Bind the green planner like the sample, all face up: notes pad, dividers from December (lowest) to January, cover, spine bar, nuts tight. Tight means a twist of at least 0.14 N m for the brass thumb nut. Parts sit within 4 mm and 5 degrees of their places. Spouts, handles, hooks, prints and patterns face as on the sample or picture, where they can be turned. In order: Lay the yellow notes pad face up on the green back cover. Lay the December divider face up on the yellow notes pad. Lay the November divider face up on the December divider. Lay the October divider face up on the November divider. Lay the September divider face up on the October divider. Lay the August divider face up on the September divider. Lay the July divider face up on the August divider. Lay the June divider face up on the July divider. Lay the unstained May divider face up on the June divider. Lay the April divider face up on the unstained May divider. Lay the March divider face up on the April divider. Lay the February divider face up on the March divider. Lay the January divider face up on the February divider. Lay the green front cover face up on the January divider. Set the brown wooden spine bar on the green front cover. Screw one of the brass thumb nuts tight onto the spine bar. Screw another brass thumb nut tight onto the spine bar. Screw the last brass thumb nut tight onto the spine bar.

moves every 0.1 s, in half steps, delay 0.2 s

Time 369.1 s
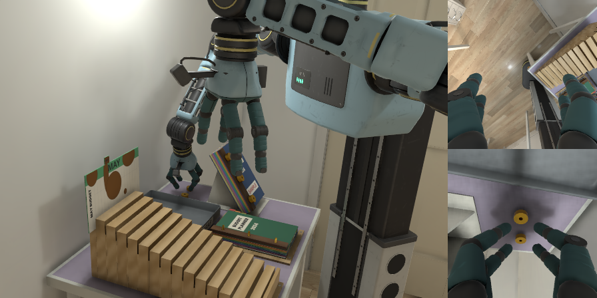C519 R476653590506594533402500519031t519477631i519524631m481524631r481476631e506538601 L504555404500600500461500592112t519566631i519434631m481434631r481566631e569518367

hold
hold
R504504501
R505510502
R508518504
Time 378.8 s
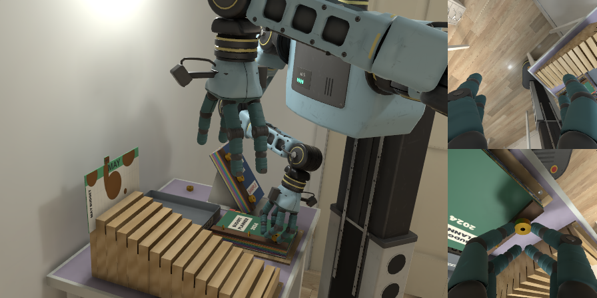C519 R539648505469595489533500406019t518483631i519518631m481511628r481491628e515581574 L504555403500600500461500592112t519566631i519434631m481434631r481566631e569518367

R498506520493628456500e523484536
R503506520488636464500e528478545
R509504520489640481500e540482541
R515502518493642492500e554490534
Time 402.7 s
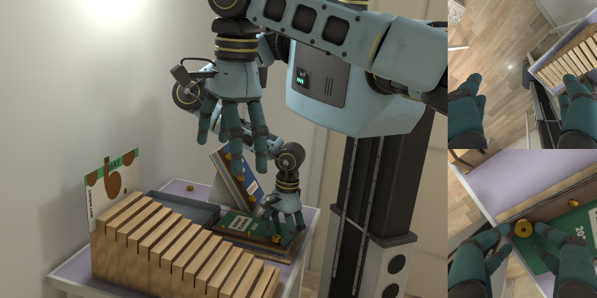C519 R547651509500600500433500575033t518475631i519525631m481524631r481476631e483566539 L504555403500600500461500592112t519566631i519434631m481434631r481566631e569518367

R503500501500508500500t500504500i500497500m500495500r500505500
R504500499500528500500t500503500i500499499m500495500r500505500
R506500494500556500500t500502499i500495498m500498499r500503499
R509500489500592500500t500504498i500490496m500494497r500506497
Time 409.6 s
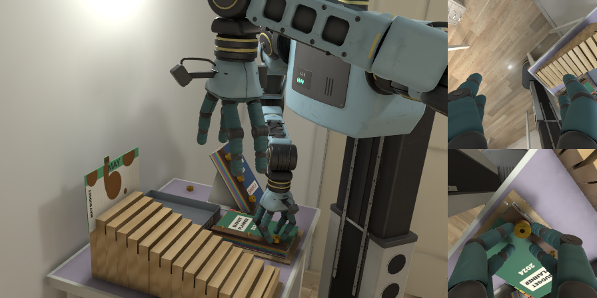C519 R542651510500600500407500463022t518481631i519519631m481517631r481481631e540579585 L504555403500600500461500592112t519566631i519434631m481434631r481566631e569518367

R520500502500608500500t500510497i500487495m500490496r500510496e570492495
R517500500500592500500t500509497i500487495m500490496e561492492
R511500500500558500500i500486495r500507497
Rr500503499
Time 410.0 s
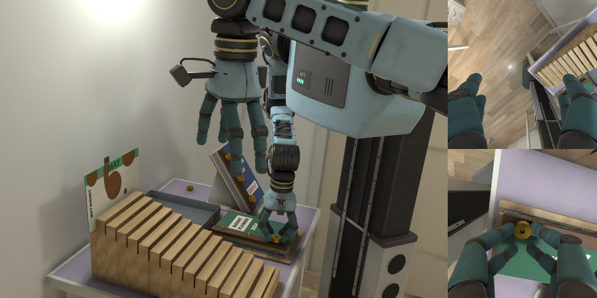C519 R544651510500600500402500518019t518483631i519518631m481512629r481487629e550578584 L504555403500600500461500592112t519566631i519434631m481434631r481566631e569518367

R503500501500510500500
hold
hold
Rt501510497i500483494m500496499r500505499
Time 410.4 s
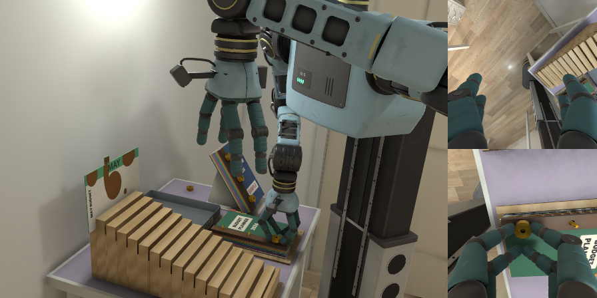C519 R545651510500600500410500543019t518483630i519518631m481506627r481492627e555578583 L504555403500600500460500592112t519566631i519434631m481434631r481566631e569518367

R503500501500504500500t501516493i500474488m500487493r500513493
R504500501500518500500t501518492i500471486m500485491r500516491
R506500500500534500500i500472486m500486492r500514492
R508498499500544500500t501517493i500473487
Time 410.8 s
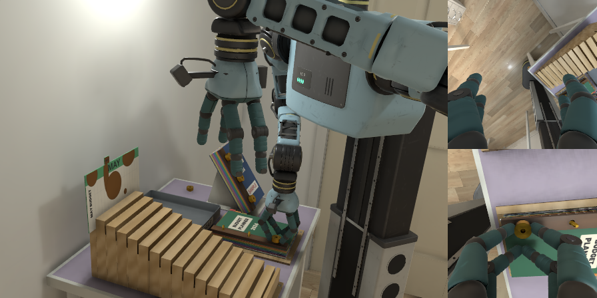C519 R545651510500600500410500543018t518483630i519518631m481505627r481493627e555578583 L504555403500600500461500592112t519566631i519434631m481434631r481566631e569518367

R509498497500548500500m500487493r500513493
R509498497500550500500
R509500497500550500500t499514495i500475488m500488494r500512494
R510500499500550500500t499512495m500489494r500511494e536492488
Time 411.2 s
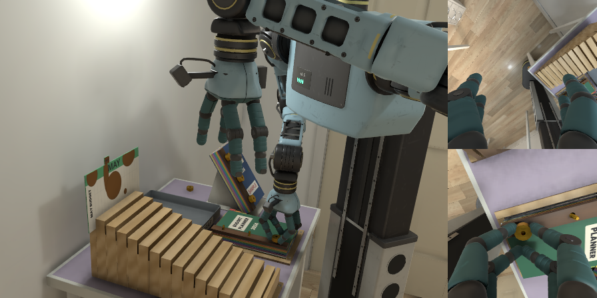C519 R546651509500600500422500562015t519486629i519517631m481505626r481494627e560577582 L504555403500600500461500592112t519566631i519434631m481434631r481566631e569518367

R512500498501550502500i500476489e533492486
R511500496500550500500i500477490m500490495r500510495
R511500496500550500500t501511496m500491495r500509495
R514500497500552500500i500478490
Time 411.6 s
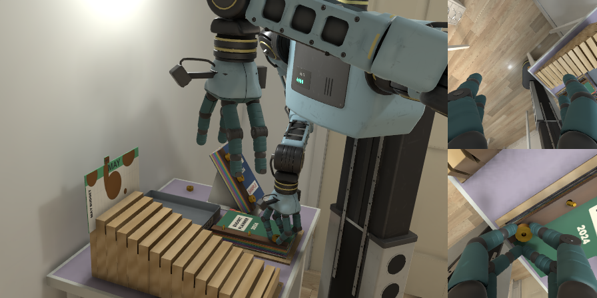C519 R546651508500600500443500582015t518486630i519517631m481505627r481494627e566576579 L504555403500600500460500592112t519566631i519434631m481434631r481566631e569518367

R516498497500550500500t500507497i500480491m500492496r500508496
R518498496499550498500t500506498i500482492m500493497r500507497
R517498494499550498500t500506497i500483492m500494497r500506497
R519498493499550498500i500484493m500495497r500505497e536488475
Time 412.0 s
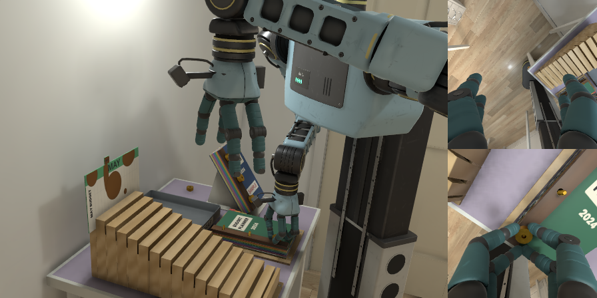C519 R546651507499600500470500595010t519489629i519515630m481505627r481494627e573574576 L504555403500600500461500592112t519566631i519434631m481434631r481566631e569518367

R519498493499550498500t500507497i500483493m500493497r500507497e532490476
R521498493499540498500t499506498
R521500493499530498500i500484494m500494498
R521500493499520498500r500506498
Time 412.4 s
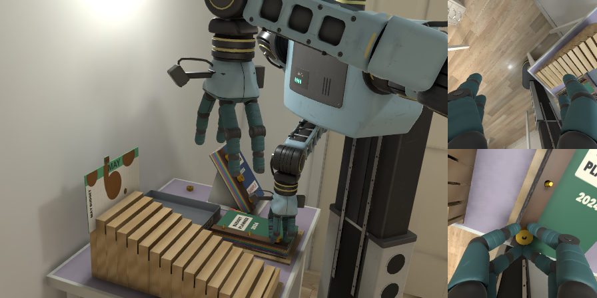C519 R545651506499600500499500600008t519491628i519514630m481505627r481493627e579573572 L503555404500600500461500592112t519566631i519434631m481434631r481566631e569518367

R519500493499518498500t500505499i500485494m500495498r500505498
R517500494499516498500t500504499i500486494m500496498r500504498
R516500492499516498500i500487495m500497499r500504499
Rt499503499i500488496m500498499r500502499
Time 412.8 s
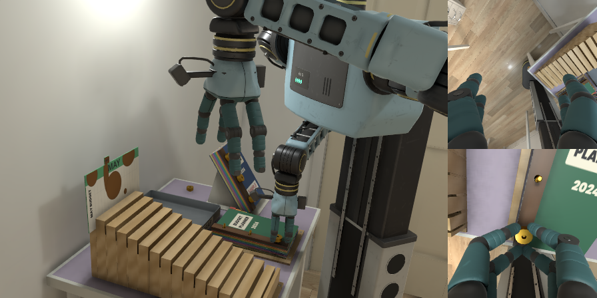C519 R546651506499600500514500599008t519490629i519515630m481505627r481493628e582571570 L504555404500600500461500592112t519566631i519434631m481434631r481566631e569518367

R516502492499506498500i500489496m500499499r500501499
Rt499502500i500490497m500499500r500501500
R515502495m500500501r500501500
Rr500500501
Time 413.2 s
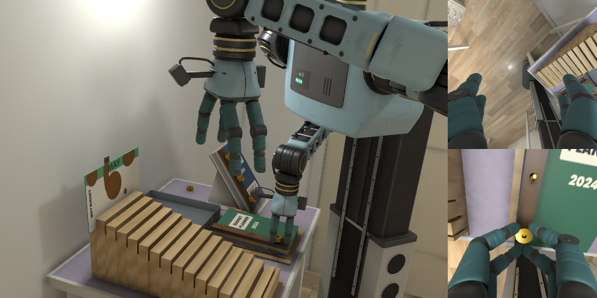C519 R546651506499600500521500598010t519490629i519515631m481506628r481493628e583571568 L504555404500600500461500592112t519566631i519434631m481434631r481566631e569518367

Rt499502499i500490496m500501500
Rt499501500i500492497m500501500r500499500
Rt499500500i500494498m500503501r500497501
R517500494499506498500t499499500m500503501
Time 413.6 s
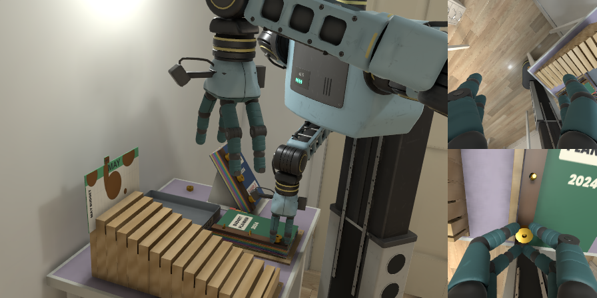C519 R546651506499600500522500598011t519489629i519516631m481507629r481492629e583571568 L504555404500600500461500592112t519566631i519434631m481434631r481566631e569518367

R514500493499514498500
R514500491499520498500t499502500i500492498m500501500
R512500492499522498500t500506498i500487495m500496498r500504498
R512500492499516498500t500508497i500484494m500493497r500507497
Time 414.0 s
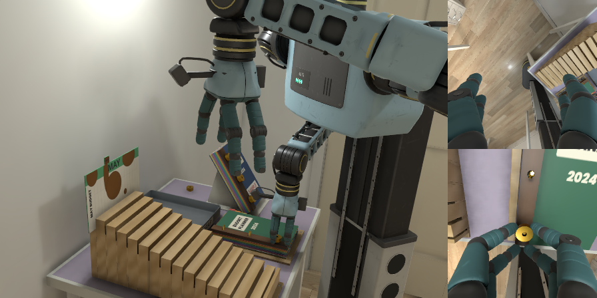C519 R546651505499600500526500596017t519486630i519519632m481510629r481489630e584570567 L504555404500600500461500592112t519566631i519434631m481434631r481566631e569518367

Rt500507497r500506497
Rm500497499r500503499
Ri500483494
hold
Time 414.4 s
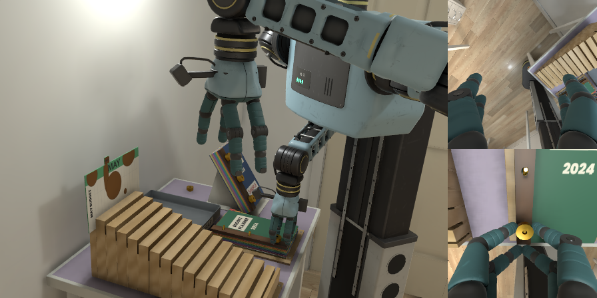C519 R547651505499600500535500594018t520486630i519520632m481506628r481493628e586570565 L504555403500600500460500592112t519566631i519434631m481434631r481566631e569518367

R502500499500500500500
hold
hold
hold
R503500501500500500500
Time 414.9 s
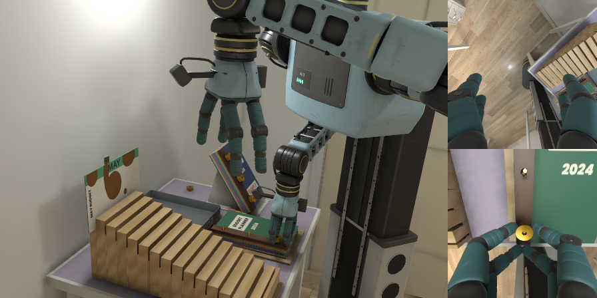C519 R546651505499600501535500594017t520486630i519520632m481506628r481493628e586570565 L504555403500600500461500592112t519566631i519434631m481434631r481566631e569518367

hold
hold
hold
R503500501500500500500
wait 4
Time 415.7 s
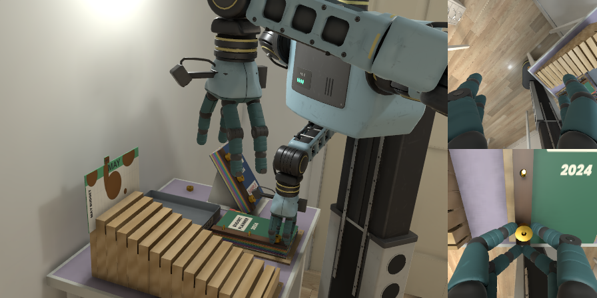C519 R546651505499600501535499593018t519485630i519519632m481506628r481492628e586570565 L504555403500600500461500592112t519566631i519434631m481434631r481566631e569518367

Rt500504498i500491497m500499499r500501499
Rt500501500i500499500m500499500r500501500
Rt500498500i500502500m500502500r500498500
Rt500496500i500504500m500504500r500496500
Rt500491500i500508499m500512501r500489501
Rt499490500m500514502r500487502
Rt499495500i500502499m500512502r500489502
Rm500508502r500492502
Ri500498500
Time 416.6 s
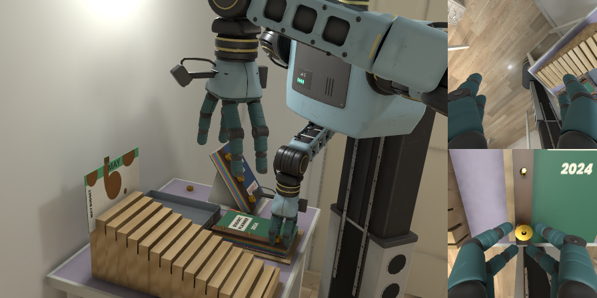C519 R546651505499600501535499594033t519477631i519526631m481516629r481484629e586570565 L504555403500600500461500592112t519566631i519434631m481434631r481566631e569518367

Rt500500501m500503501
hold
Rr500499500
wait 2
R506500498
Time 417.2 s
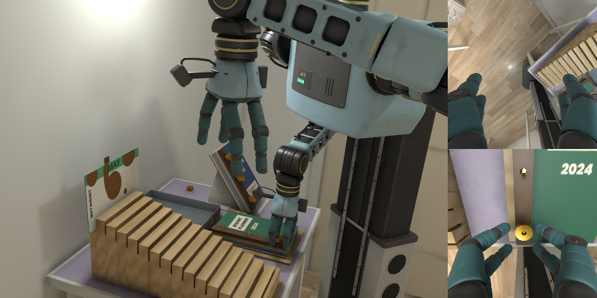C519 R546651505499600501535499594034t519475631i519525631m481524631r481476631e586570565 L504555403500600500461500592112t519566631i519434631m481434631r481566631e569518367

R509498495497496499500
R510498499497472499500
R506498506497444499500
R503500516500412500500e443522556
R501500521500388500500e423526565
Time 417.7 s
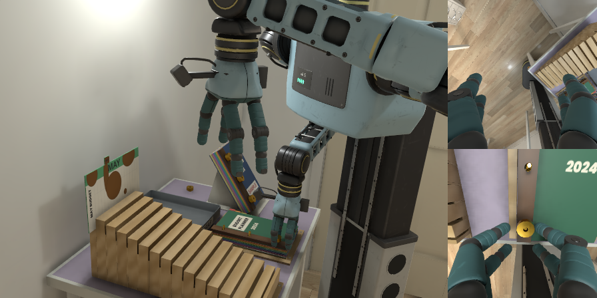C519 R548651504500600500527500596034t519475631i519525631m481524631r481476631e586570565 L504555403500600500461500592112t519566631i519434631m481434631r481566631e569518367

R498502524500374500500e409526568
R495500523500370500500e403524561
R491500522500370500500e399520552
R489500518502370499500e398518542
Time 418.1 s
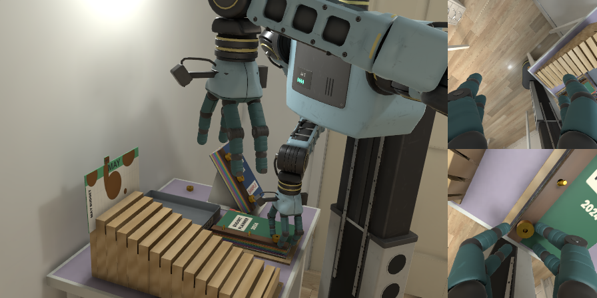C519 R548651507499600500463500593034t519475631i519525631m481524631r481476631e574574575 L504555403500600500461500592112t519566631i519434631m481434631r481566631e569518367

R486500513502368499500
R482500510502368499500
R481500507499368498500
R480500503499370498500
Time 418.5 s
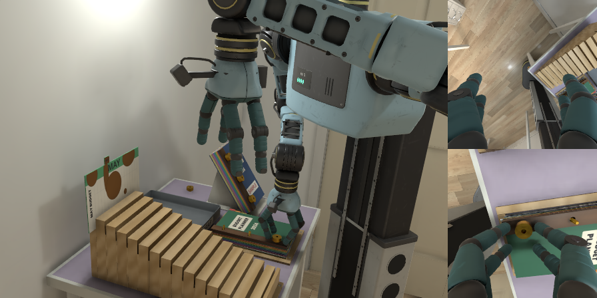C519 R545651510499600500408499539034t519475631i519525631m481524631r481476631e557577583 L504555403500600500461500592112t519566631i519434631m481434631r481566631e569518367

R480500498499370498500
R483500495502368499500
R485500493502368499500
R488500489500372500500e425508484
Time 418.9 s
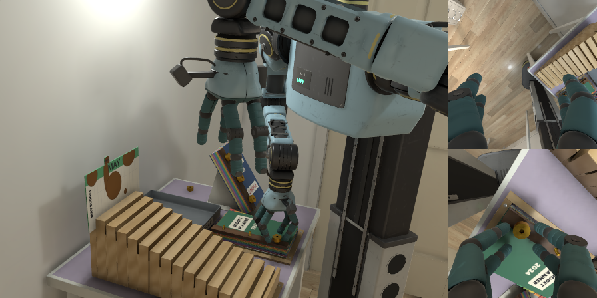C519 R542651510500600500407500463034t519475631i519525631m481524631r481476631e542579585 L504555403500600500461500592112t519566631i519434631m481434631r481566631e569518367

R489500487500386500500e435506483
R494500489500408500500
R497500492500442500500
hold
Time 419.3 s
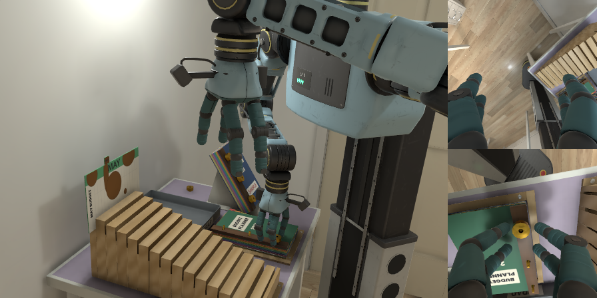C519 R540651508499600500456500410034t519475631i519525631m481524631r481476631e530580583 L504555403500600500460500592112t519566631i519434631m481434631r481566631e569518367

hold
R501500502500498500500
R501500502
hold
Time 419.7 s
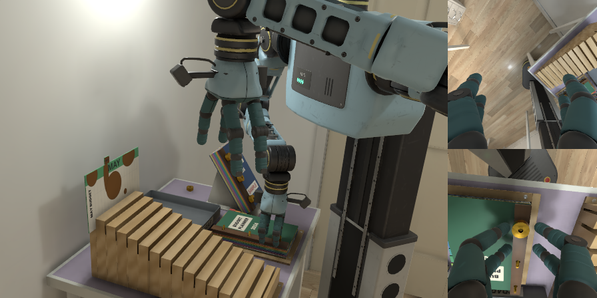C519 R539651508500600500474500404034t519475631i519525631m481524631r481476631e526580581 L504555403500600500461500592112t519566631i519434631m481434631r481566631e569518367

hold
R501498504
R503498508
hold
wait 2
